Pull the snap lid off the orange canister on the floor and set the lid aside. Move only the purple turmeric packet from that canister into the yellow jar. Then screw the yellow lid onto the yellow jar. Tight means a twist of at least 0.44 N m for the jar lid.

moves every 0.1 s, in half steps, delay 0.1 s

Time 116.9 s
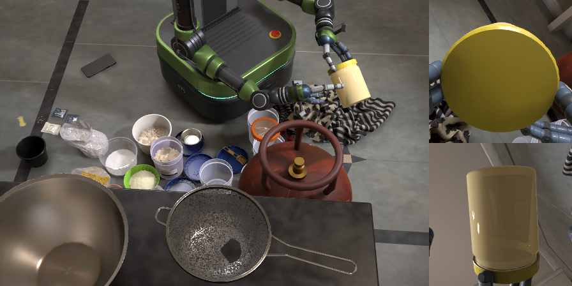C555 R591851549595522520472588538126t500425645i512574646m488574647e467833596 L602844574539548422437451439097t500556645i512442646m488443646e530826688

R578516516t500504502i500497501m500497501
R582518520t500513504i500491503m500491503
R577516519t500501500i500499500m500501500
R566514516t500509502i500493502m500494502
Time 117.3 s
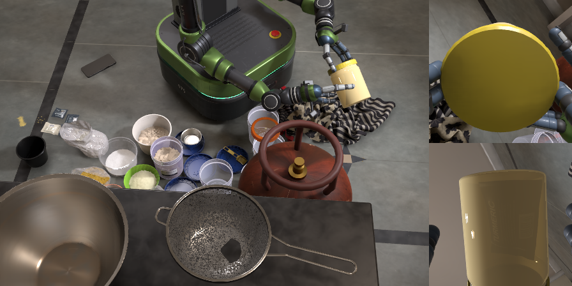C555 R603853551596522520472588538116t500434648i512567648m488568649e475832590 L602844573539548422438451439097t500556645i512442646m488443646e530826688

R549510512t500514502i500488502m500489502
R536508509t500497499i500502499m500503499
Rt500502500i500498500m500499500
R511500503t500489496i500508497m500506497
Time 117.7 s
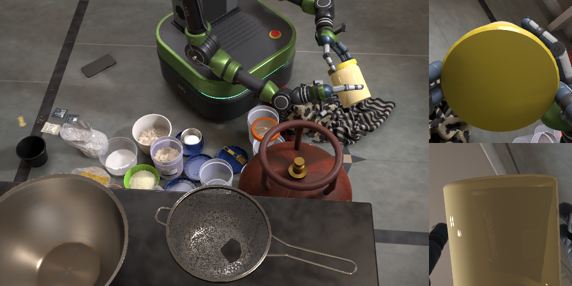C555 R610855553596522520472588538111t500437648i512564649m488566649e480832588 L602844573539548422437451439097t500556645i512442646m488443646e530826688

Rt500493497
Rt500497497i500501498
Rt500502499i500497499m500498499
Rt500505500i500496500
Rt500505500i500495500m500496499
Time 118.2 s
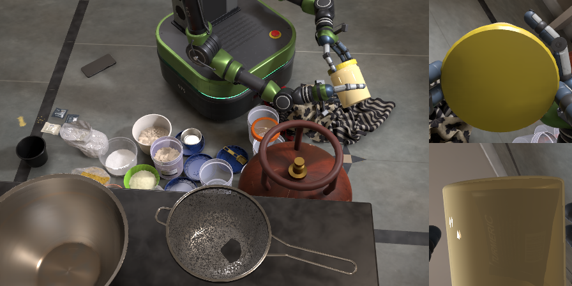C555 R611855553595522520472588538116t500433645i512565647m488567647e481832588 L602844574539548422437451439097t500556645i512442646m488443646e530826688

Rt500505500i500495500m500496500
Rt500505500i500495500m500496500
Rt500505500i500499500m500495500
Rt500505500i500501500
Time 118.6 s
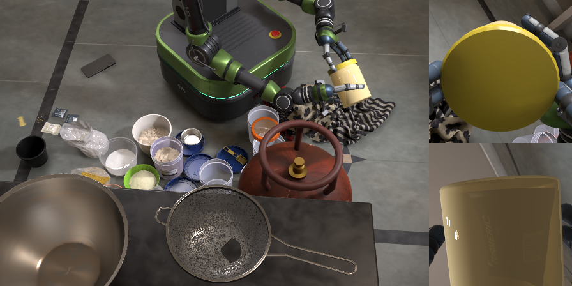C555 R611855553595522520472588538104t500440646i512560647m488562647e481832588 L602844573539548421437451439097t500557645i512442646m488443646e530826688

Rt500505500m500496500
Rt500501500i500499500m500499500
Rt500510501i500491501m500491501
Rt500520501i500482502m500483502
Rt500528499i500477501m500476501
hold
Rt500528498i500477501m500476501
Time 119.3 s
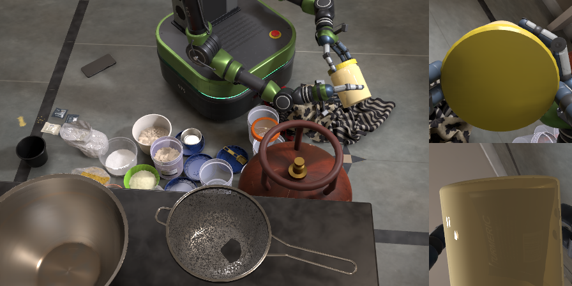C555 R611855553596522520472588538096t500445645i512559647m488559647e481832588 L602844574539548421438451439097t500557645i512442646m488443646e530826688

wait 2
L500500500509512480500
L500500500518524461500
L500500500526532447500
L500500500529536440500
L500498500533536438500
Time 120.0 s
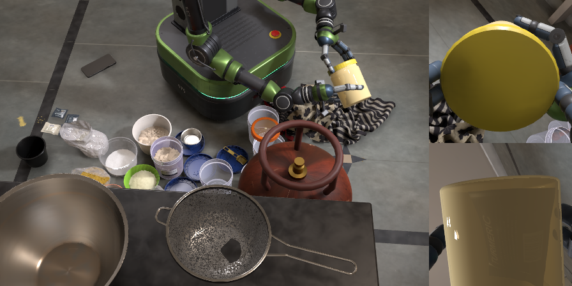C555 R611855553596522520472588538096t500445645i512559647m488559647e481832588 L602844573540547421423470444097t500556645i512442646m488443646e531827686

L500498500532538436500
L500498500532538436500
L500500500532538436500
L500500500533538438500
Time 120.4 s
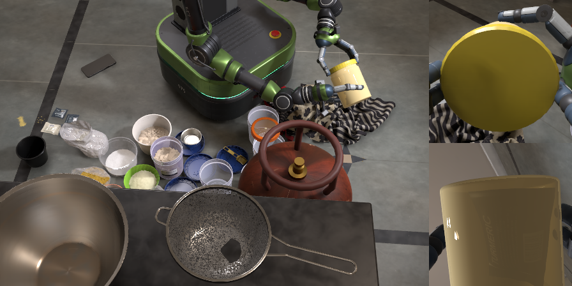C555 R611855553596522520472588539096t500445645i512559647m488559647e481832588 L602844573540546421409508459097t500557645i512442646m488443646e535829683

L500498500533538438500
L500498500533538438500
L500498500532538436500
L500498500532538436500
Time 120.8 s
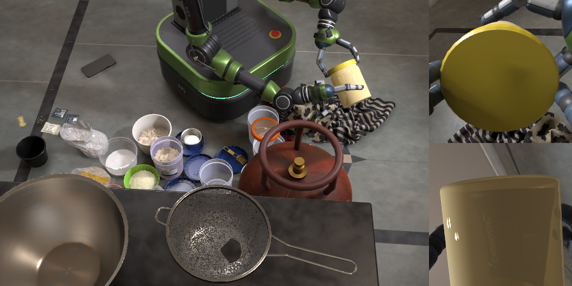C555 R611855553596522520472588539096t500445645i512559647m488559647e480832588 L603844574540546421411540479097t500557645i512442646m488443646e537830682

L500500500532538436500
L500498500533538438500
L500498500531536439500
L500498500531536439500
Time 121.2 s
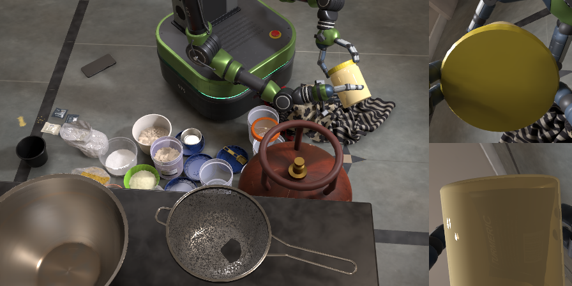C555 R611855553596522520472588539096t500445645i512559647m488559647e480832588 L603844573539545420432573508097t500557645i512442646m488443646e541830681

L500498500532536436500
L500498500532538436500
L500500500532538436500
L500500500532538436500
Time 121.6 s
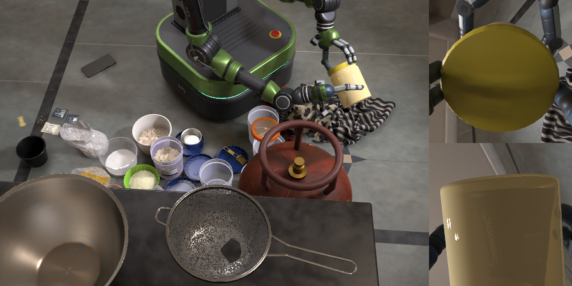C555 R611855553596522520472588538096t500445645i512559647m488559647e481832588 L603844573539545419464588532097t500557645i512442646m488443646e543830682

L500500500532536436500
L498498501532536436500
L498498501532536436500
L500498500532538436500
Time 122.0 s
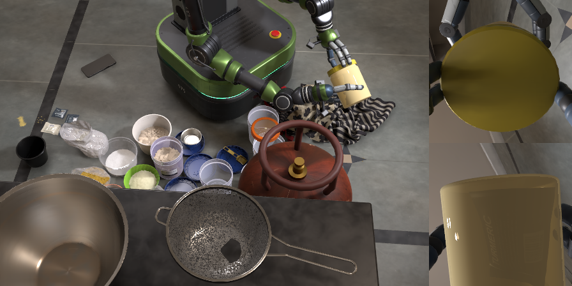C555 R611855553596522520472588538096t500446645i512559647m488559647e481832588 L603844573538545419498588548097t500557645i512442646m488443646e545830683

L500500500532538436500
L500500500530538437500
L497500499530536437500
L497498499527532444500
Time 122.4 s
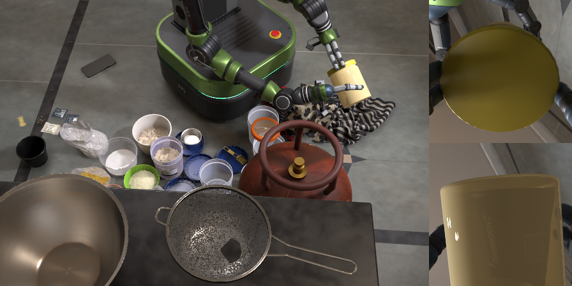C555 R611855553596522520472588538096t500446645i512559647m488559647e481832588 L603844573537546419542570558097t500557645i512442646m488443646e546830686

L498498501524530450500
L500498500521526454500
L500500500521526457500
L498500501519524458500
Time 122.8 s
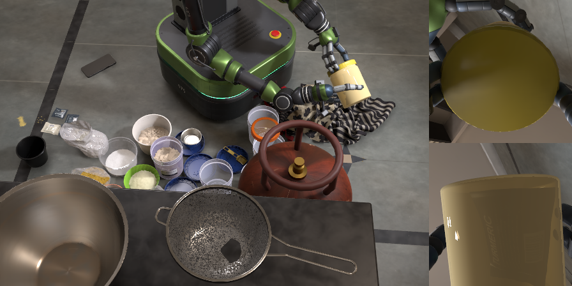C555 R611855553596522520472588538096t500446645i512559647m488559647e481832588 L603844573537546419567547557097t500557645i512442646m488443646e547829689

L498500501520524460500
L498500501520524460500
L500500500520524460500
L500500500520524460500
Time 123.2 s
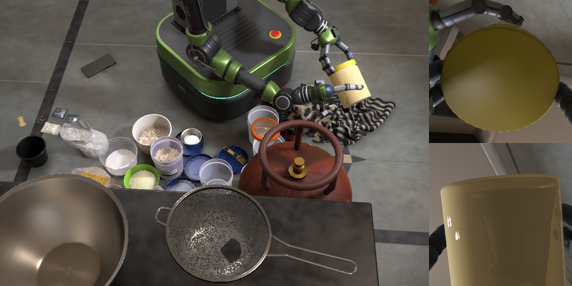C555 R611855553596522520472588538096t500446645i512559647m488559647e481832588 L603844573536547419581527552097t500557645i512442646m488443646e547829691

L498500501520524460500
L498500501519524458500
L498500501519524458500t500472500m500524500
L500500500519526458500
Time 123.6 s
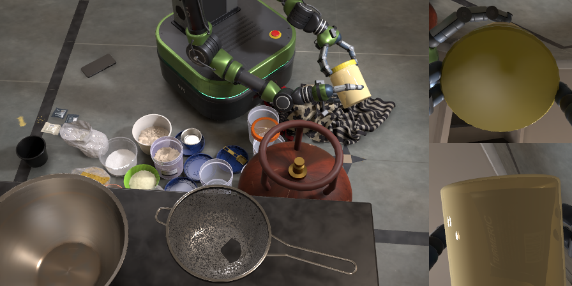C555 R611855553596521520472588538096t500446645i512559647m488559647e481832588 L603844573536547420591500541097t500557645i512442646m488443646e547828695

L500500500520526460500
L498500501520526460500
L498500501520524460500
L498500501516520465500
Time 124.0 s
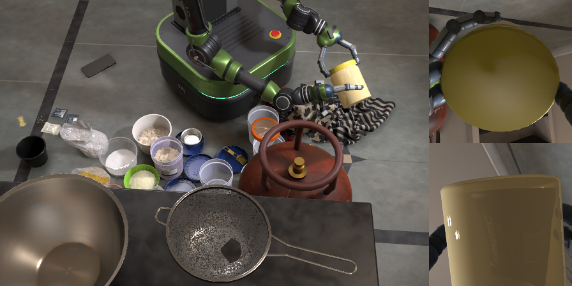C555 R611855553596520519473588538096t500446645i512559647m488559647e481832588 L603844573536547420593477528097t500557645i512442646m488443646e546827697

R500498500500500500500 L500498500496496505500
hold
hold
hold
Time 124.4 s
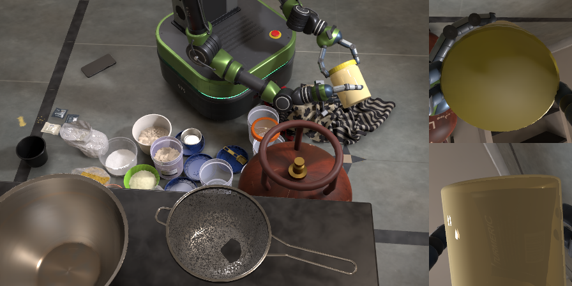C555 R611855553596520519473589538096t500446645i512559647m488559647e481832587 L603844573536547420593474527097t500557645i512442646m488443646e546827697

hold
Rt500519500i500483501m500482501
Rt500505501i500495501m500495501
Rt500499500i500501500m500501500
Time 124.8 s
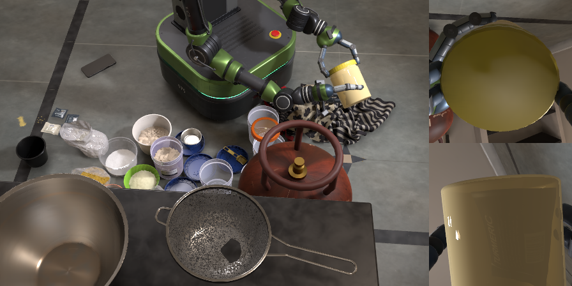C555 R611855553596522520472588537096t500446645i512560647m488560647e481832587 L603844573536547420593475527097t500557645i512442646m488443646e546827697

Rt500498500i500502500m500502500
Rt500497500i500503500m500503500 L498498501499500503500
Rt500495500i500504501m500504501
Rt500484500i500509501m500509501
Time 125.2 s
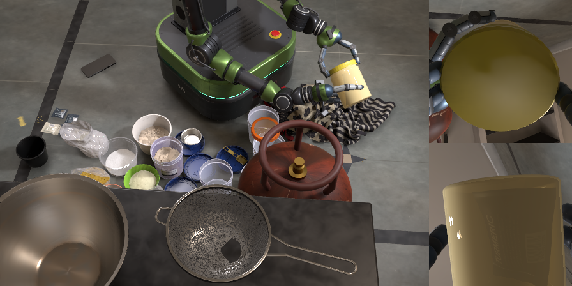C555 R611855553596521520473588538102t500444645i512562646m488563646e481832588 L603844573536547420593476528097t500557645i512442646m488443646e546827697

Rt500487500i500508501m500508500
Rt500491500i500508500
Ri500501500m500499500
R493498500t500499500i500497500
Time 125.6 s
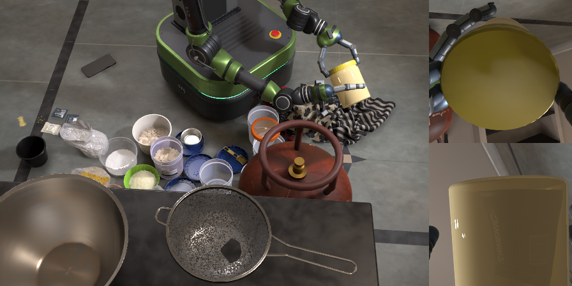C555 R611855553596520519473588538126t500429645i512574647m488572647e481832587 L603844573536547420593477528097t500557645i512442646m488443646e546827697

R466492495
R436486487i500498499
R411478481
R398472478
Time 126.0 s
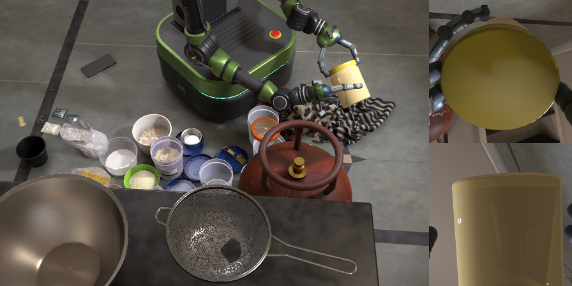C555 R605854552596521519473588538124t500429645i512569647m488570647e475832590 L603844573536547420593477528097t500557645i512442646m488443646e546827697

R389462476
R387456475 L502500496503500501500
R387446475 L510508478513500506500
R389442479 L518516456525502510500
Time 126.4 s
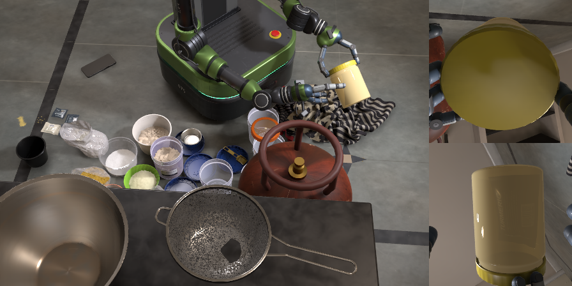C555 R588848548596521519473588538124t500429645i512570646m488570647e464832598 L603844573536548420593477527097t500557645i512442646m488443646e546827695

R399444480 L525522438535502516500
R412448483 L529526428542504519500
R433458487 L530528423546504521500
R452470490 L531530420548506522500
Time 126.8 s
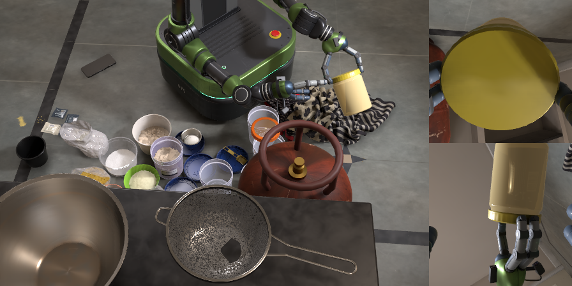C555 R572840545596521519473588538124t500429645i512570646m488570647e459831607 L607849564530565430595480522097t500557645i512442646m488443646e550832677

R471482494 L532530417548506522500
L532528417548506522500
L532528417548504522500
R498498501 L535528418548504522500
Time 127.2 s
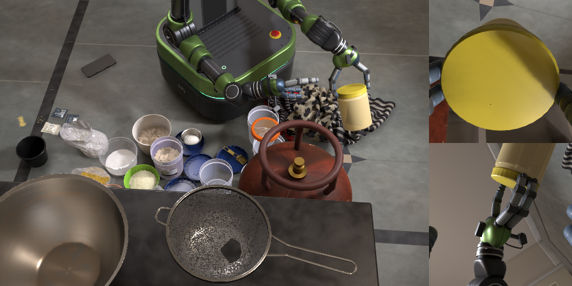C555 R567837544596521519473588538124t500429645i512570646m488570647e459831609 L612855551520584449598486515097t500557645i512442646m488443646e558832653

L535528418548504522500
L533530416548504522500
L532530417547504523500
L532534422546504521500
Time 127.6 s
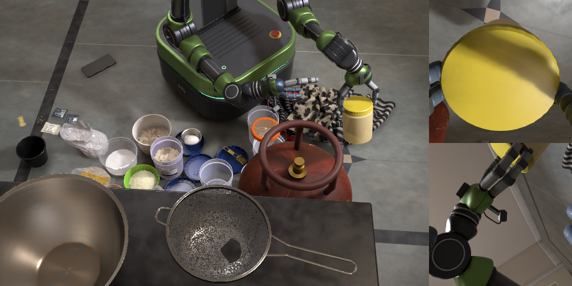C555 R567837544596520519473588538124t500429645i512570646m488570647e458831609 L617861538508596473599494510097t500557645i512442646m488443646e567824628

L528544431539504518500
L522558444533504515500
L515576463522502510500
L507592477513502506500
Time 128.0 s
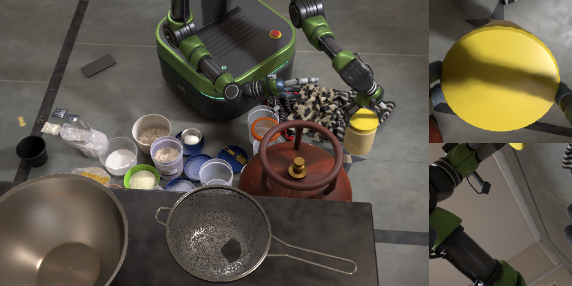C555 R567837544596520519473588538124t500429645i512570646m488570647e458831609 L620867529499600493600502508097t500557645i512442646m488443646e573814612

L501600490
L498596497
L497578499500500500500
L498556501
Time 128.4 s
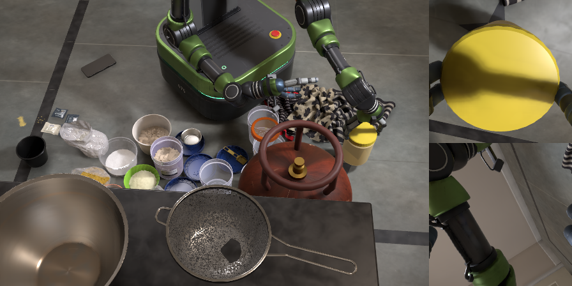C555 R567837544596520519473588538124t500429645i512570646m488570647e458831609 L621882526496600499600504507097t500557645i512442646m488443646e577807604

L498532501
hold
hold
hold
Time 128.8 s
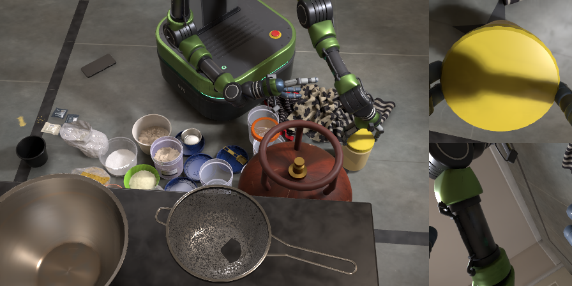C555 R567837544596520519473588538124t500429645i512570646m488570647e458831609 L621890526496600499600504507097t500557645i512442646m488443646e577804601

hold
L504502502
L507506503501500497500
L507512503
L503514501
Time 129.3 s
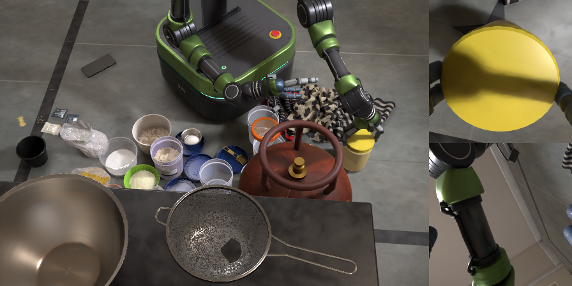C555 R567837544596520519473588538124t500429645i512570646m488570647e458831609 L621891526497600499600503507097t500557645i512442646m488443646e578803601

L502512499
L500510500t500478501i500518501m500518501
Lt500493501i500506501m500506501
Lt500501500i500499500m500499500
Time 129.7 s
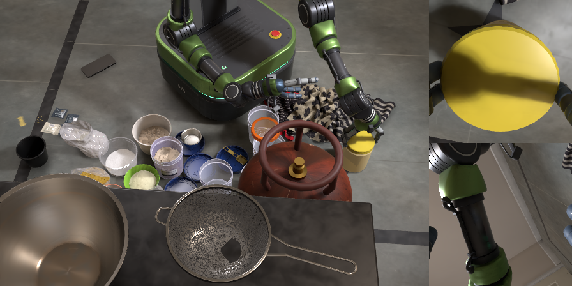C555 R567837544596520519473588538124t500429645i512570646m488570647e458831609 L622893526497600500600503507098t500557645i512442646m488443646e578801599

Lt500502500i500498500m500498500
Lt500503500i500497500m500497500
Lt500504500i500496500m500496500
Lt500512500i500489500m500489500
Lt500510500i500492500m500491500
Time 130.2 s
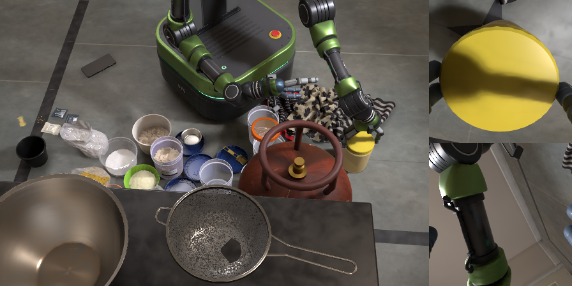C555 R567837544596520519473588538124t500429645i512570646m488570647e458831609 L622893526497600500600503507105t500561645i512438646m488439646e578801599

Li500496500m500495500
Lt500501500
L500494500
L500476500
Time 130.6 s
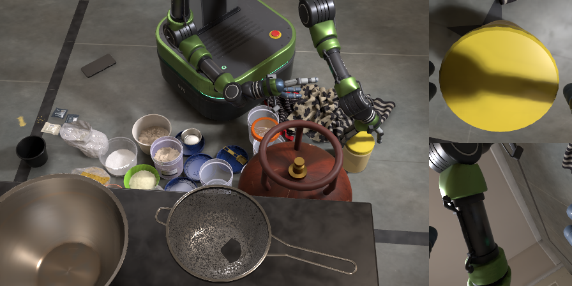C555 R567837544596520519473588538124t500429645i512570646m488570647e458831609 L622893526497600500600503507123t500571645i512431646m488430646e578801599

L499452503
L498428508497500499500
L493412516495500499500
L486398527491500496500
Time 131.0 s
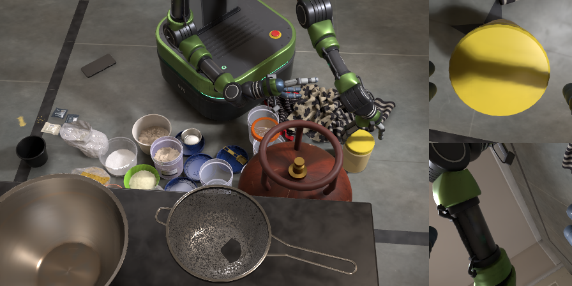C555 R567837544596520519473588538124t500429645i512570646m488570647e458831609 L621884526498600498600502507123t500570645i512431646m488430646e576808605

L482388539487500494500
L477382547483500492500
L476380552482500490500
L476386552482500490500
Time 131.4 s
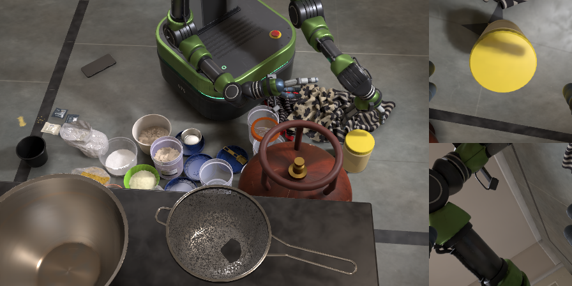C555 R567837544596520519473588538124t500429645i512570646m488570647e458831609 L619866532502599490600499507123t500570645i512431646m488430646e571818618

L477398547483500492500
L481420537487500494500
L486442527
L492466517496500498500
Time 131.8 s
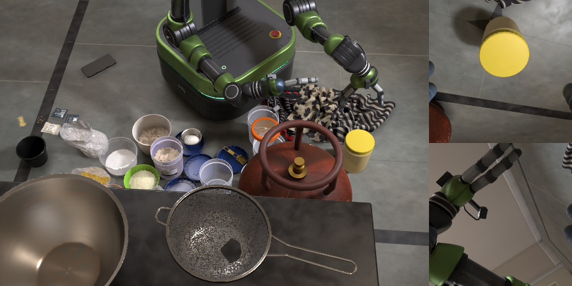C555 R567837544596520519473588538124t500429645i512570646m488570647e459831609 L616852539506598482600496508123t500570645i512431646m488430646e568823626

hold
hold
hold
hold
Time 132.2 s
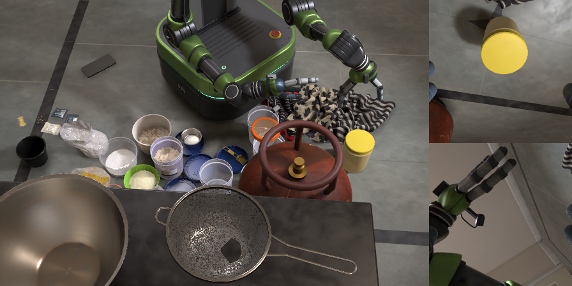C555 R567837544596520519473588538124t500429645i512570646m488570647e459831609 L615850540506598481600495507123t500570645i512431646m488430646e567823626

hold
hold
hold
hold
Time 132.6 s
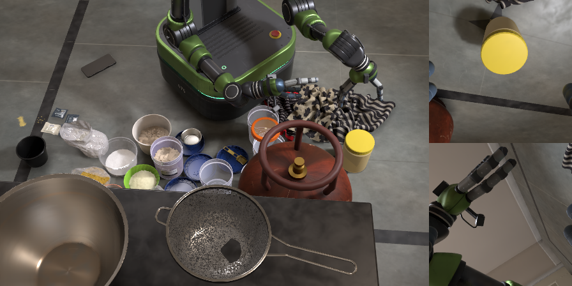C555 R567837544596520519473588538124t500429645i512570646m488570647e458831609 L615850540506598481600495507123t500570645i512431646m488430646e567823626

hold
hold
hold
hold
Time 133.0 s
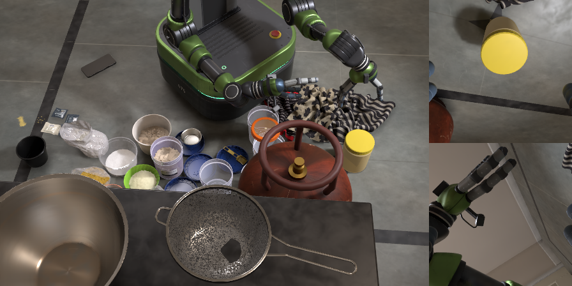C555 R567837544596520519473588538124t500429645i512570646m488570647e458831609 L615850540506598481600495508123t500570645i512431646m488430646e567823626

done
